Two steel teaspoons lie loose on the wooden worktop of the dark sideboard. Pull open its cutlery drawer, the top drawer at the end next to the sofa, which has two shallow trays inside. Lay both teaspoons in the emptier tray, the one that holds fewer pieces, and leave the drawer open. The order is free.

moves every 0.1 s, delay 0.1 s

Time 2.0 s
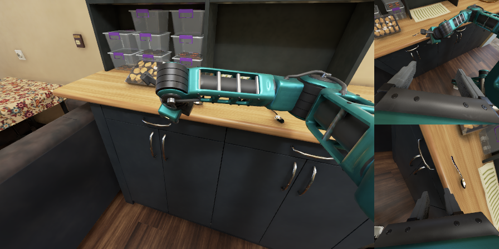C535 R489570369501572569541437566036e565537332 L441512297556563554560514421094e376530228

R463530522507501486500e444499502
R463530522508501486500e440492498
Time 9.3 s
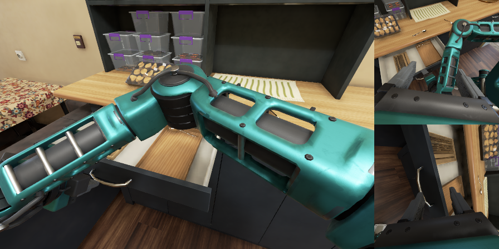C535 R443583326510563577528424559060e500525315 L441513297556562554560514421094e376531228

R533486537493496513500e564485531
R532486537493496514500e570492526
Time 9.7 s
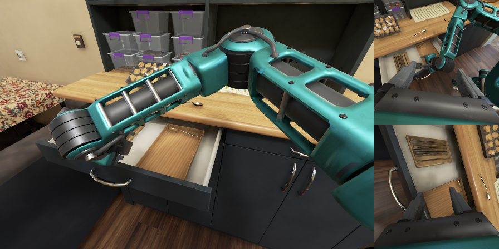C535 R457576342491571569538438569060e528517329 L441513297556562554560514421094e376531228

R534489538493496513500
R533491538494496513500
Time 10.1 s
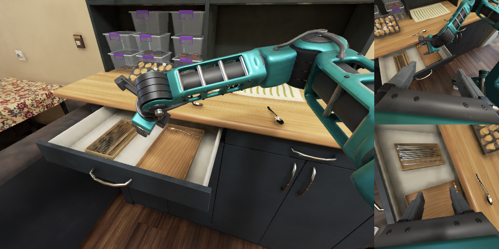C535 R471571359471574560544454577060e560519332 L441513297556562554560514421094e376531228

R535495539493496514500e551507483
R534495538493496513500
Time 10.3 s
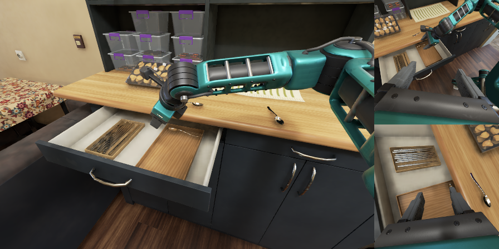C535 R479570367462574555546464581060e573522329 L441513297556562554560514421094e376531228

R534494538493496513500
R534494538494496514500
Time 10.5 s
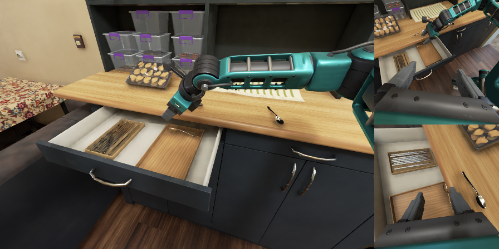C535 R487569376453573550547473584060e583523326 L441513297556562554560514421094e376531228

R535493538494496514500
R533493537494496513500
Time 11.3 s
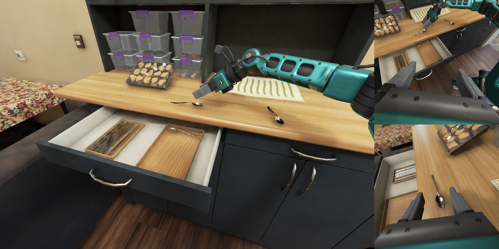C535 R509564401428560534543500590060e591531321 L441513297556562554560514421094e376531228

R496503502500500500489
R491506506
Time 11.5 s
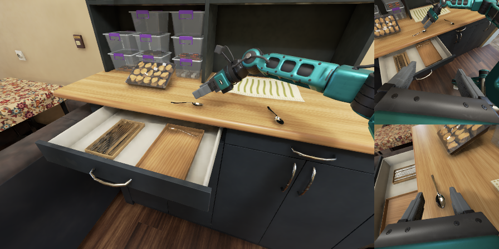C535 R509564401428560534543500590060e591531321 L441513297556562554560514421094e376531228

R484510510
R478513514
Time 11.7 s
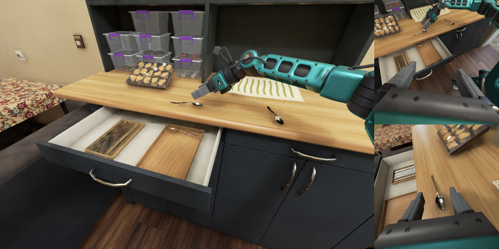C535 R507566402428560534543500590057e589532323 L441513297556562554560514421094e376531228

R476516514
R478516513
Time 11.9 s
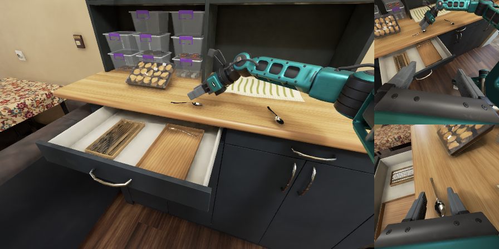C535 R502568405428560534542500591049e583533325 L441513297556562554560514421094e376531228

R485514509
R491513505
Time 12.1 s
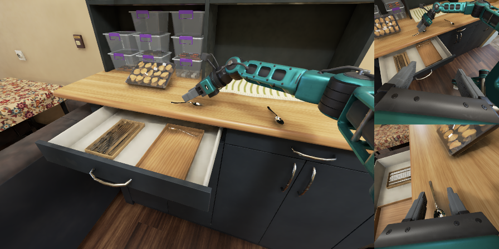C535 R497572408427560534542500591049e578535328 L441513297556562554560514421094e376531228

R495509503
R498506502
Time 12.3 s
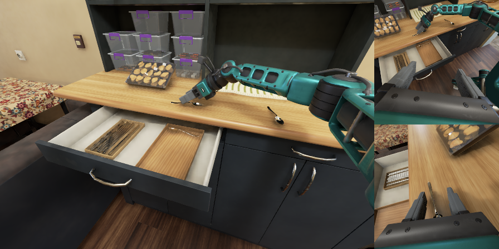C535 R495575409428560534542500591049e575536329 L441513297556562554560514421094e376531228

hold
hold
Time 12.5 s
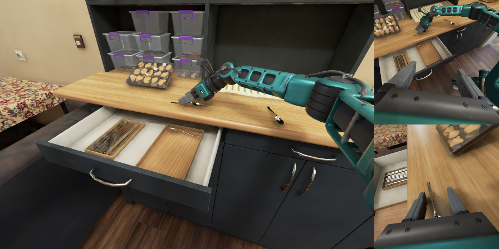C535 R495576409428560534543500590049e574537329 L441513297556562554560514421094e376531228

R499500500500500500460
R500500500500500500460
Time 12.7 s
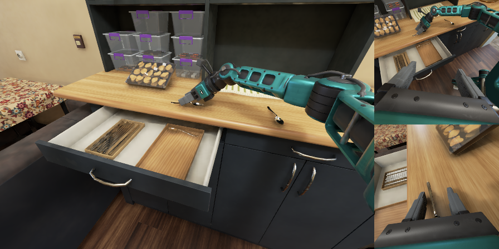C535 R495576410428560534543500590049e574537329 L441513297556562554560514421094e376531228

R500500500500500500460
R500500500500500500460
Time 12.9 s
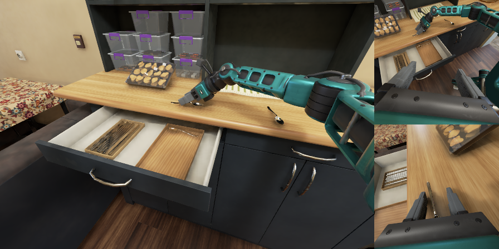C535 R495576410428560534543500590042e574537329 L441513297556562554560514421094e376531228

R500500500500500500462
hold
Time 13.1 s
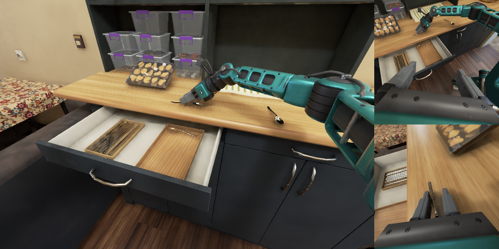C535 R495576410428560534543500590024e574537329 L441513297556562554560514421094e376531228

hold
hold
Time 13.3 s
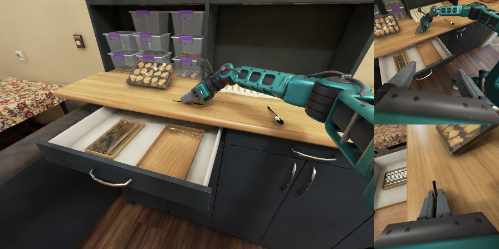C535 R495576410428560534543500590007e574537329 L441513297556562554560514421094e376531228

hold
hold
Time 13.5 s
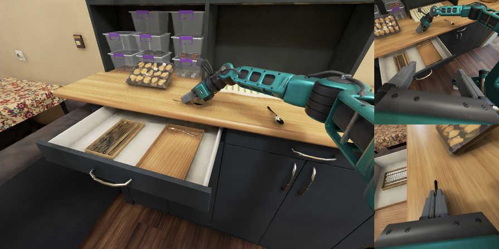C535 R495576410428560534543500590005e574537329 L441513297556562554560514421094e376531228

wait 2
R499494499
R499487497500501499500
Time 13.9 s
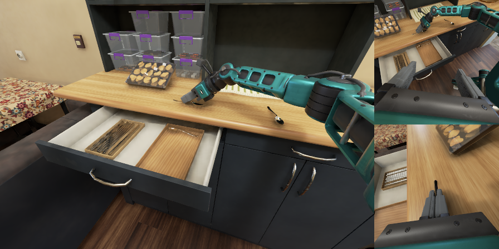C535 R495576409428560534543500590005e574537329 L441513297556562554560514421094e376531228

R496482491500504499500
R493481484500507500500e514480496
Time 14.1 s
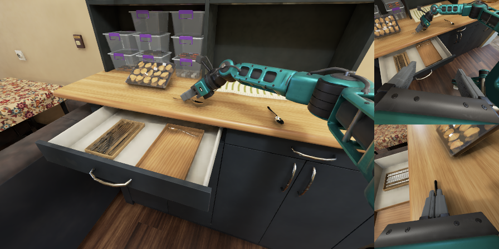C535 R494573408429561535544500590005e575536329 L441513297556562554560514421094e376531228

R490487479499510500500e514476494 Le499499499
R488495475499512499500e511474494
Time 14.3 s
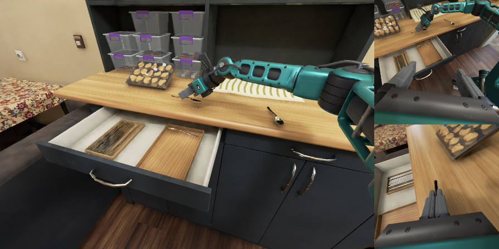C535 R492569404431561540550500587005e578532328 L441514297556562554560514421094e376531227

R487500473499513499500e505475496
R487500474498513500500e500475497
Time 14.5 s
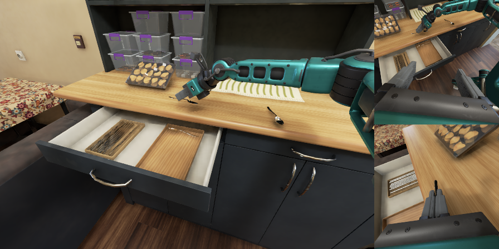C535 R490569399436561546558499582005e580526327 L441514297556562554560514421094e376531227

R488501474498513500500
R487501471498514500500
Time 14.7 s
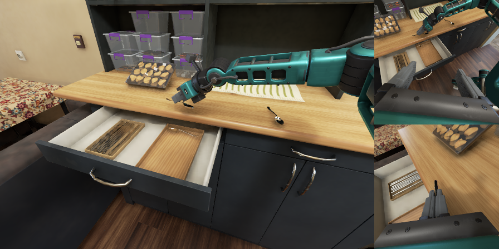C535 R487568393440562551565500576005e581520326 L441513297556562554560514421094e376530227

R485502467499517499500
R483501465499519499500
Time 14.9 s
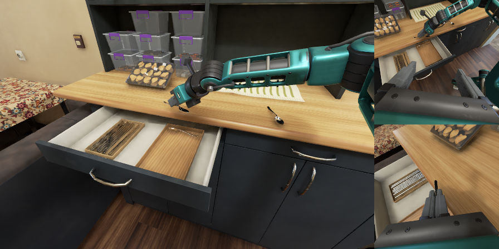C535 R484569386447563557573501568005e580518326 L441513297556562554560514421094e376530227

R483501465499520500500
R486506470499519500500
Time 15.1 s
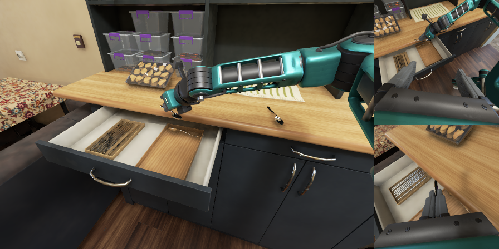C535 R480569378456563564583501556005e576519328 L441513297556562554560514421094e376530227

R490514478499519500500
R494524490499519500500e465507509
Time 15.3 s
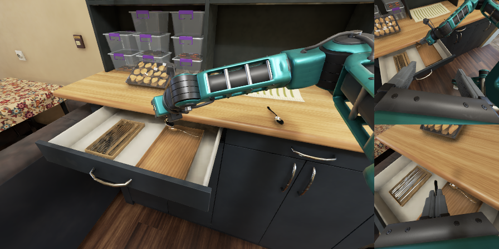C535 R477571371466564569590501544005e570519330 L441513297556562554560514421094e376530228

R499534502499519499500e467513508
R503539509499518499500e470519506
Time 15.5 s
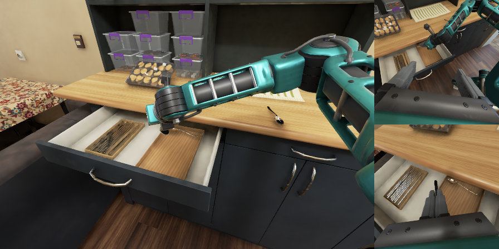C535 R476577370476564573595501530005e562520332 L441513297556563554560514421094e376530228

R504539510499517499500e474521504
R503532508499514499500e479519502
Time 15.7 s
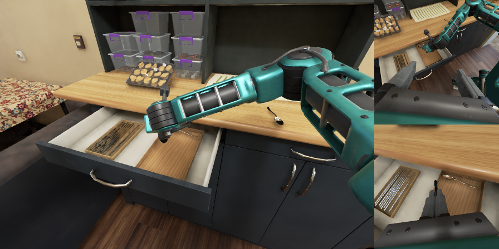C535 R477586372487565575599500517005e555525333 L441514297556562554560514421094e376531227

R502521505499509500500e485512501
R501512503500505500500e492506500
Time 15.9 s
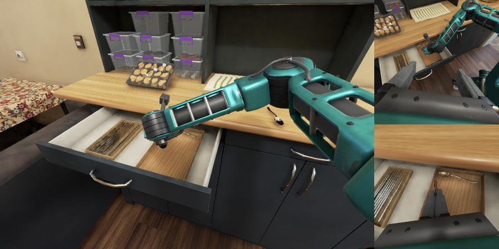C535 R478593374494566575600500507005e550529334 L441514297556562554560514421094e376530227

R501504501500502500500
hold
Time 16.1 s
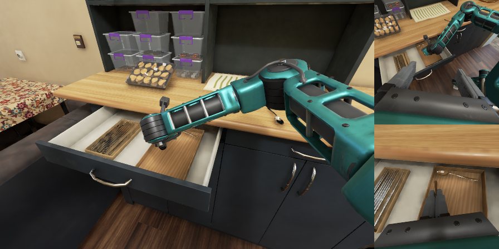C535 R478594374497565576600500504005e548531334 L441513297556562554560514421094e376530227

hold
R500500500
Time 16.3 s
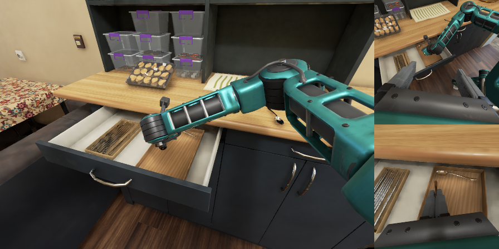C535 R478594374497566575600500504005e548531334 L441513297556562554560514421094e376530227

R500504502
R501509503
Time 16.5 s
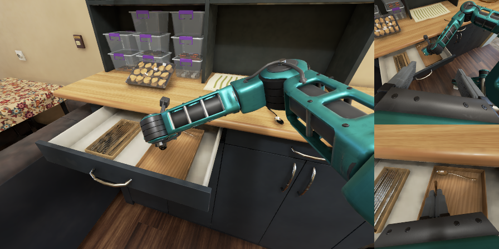C535 R478594375497566575600500504005e548531334 L441513297556562554560514421094e376530227

R501515504
R502519506
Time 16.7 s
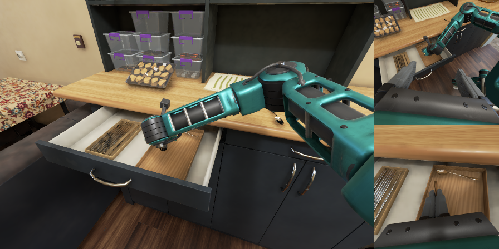C535 R478597375497566575600500504005e548532334 L441513297556562554560514421094e376530227

R502519505
R501516503
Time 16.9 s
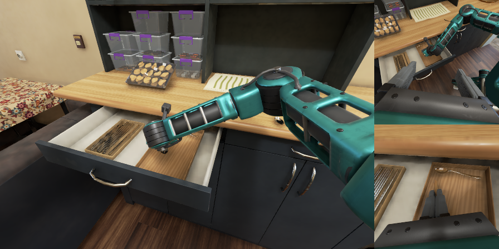C535 R479601377497566575600500504005e548534334 L441513297556562554560514421094e376530227

R500510501
R500505501
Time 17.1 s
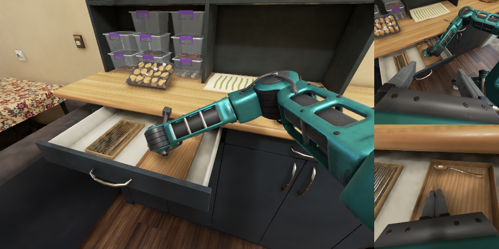C535 R479605377497566575600500505005e547536333 L441513297556562554560514421094e376530227

R501503500
hold
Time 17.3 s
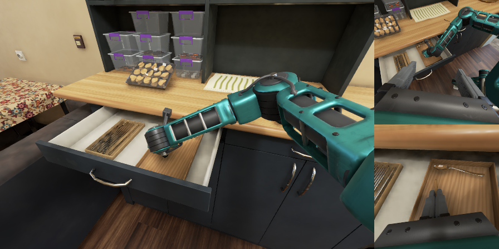C535 R479605377496565576600500505005e547537333 L441513297556562554560514421094e376530228

R500501500
hold
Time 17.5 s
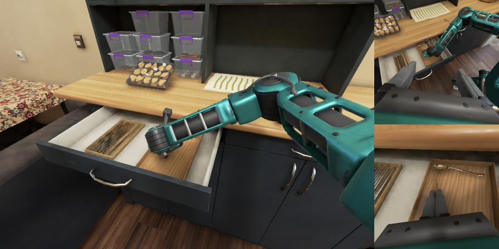C535 R479605377496565576600500505005e547537333 L441513297556562554560514421094e376530227

R500501500500500500521
hold
hold
